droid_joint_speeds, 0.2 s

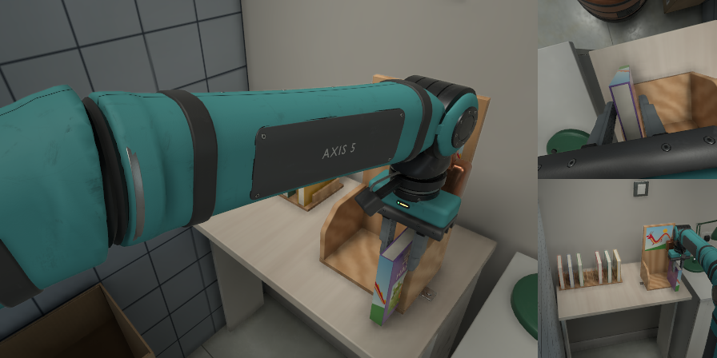R joints 63 -1 103 0 80 -7, 324 -512 939, -2 3 -100, 83 56 0, 34. Base. Camera -32 -271 1350, 82 -11 -55, -18 -98 -6

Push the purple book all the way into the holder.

[0.07, -0.51, 0.55, 0.11, -0.79, -0.11, 0.69, 0.000, 0.000, 0.00]
